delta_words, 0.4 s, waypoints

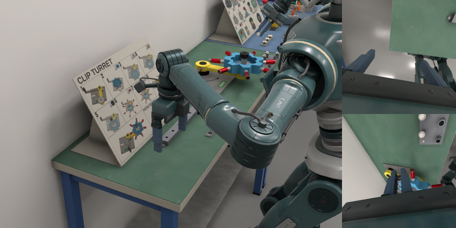R 395 635 1828, -57 82 -6, 77 51 -39, 10. L 4 618 957, -1 100 1, 53 0 85, 110. Base. Camera 798, 0 50 87, 100 -1 0

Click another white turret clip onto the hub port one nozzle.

R left 1 down 26 near 7 cw 1 tipright 1 close 9 L right 0 B500500500
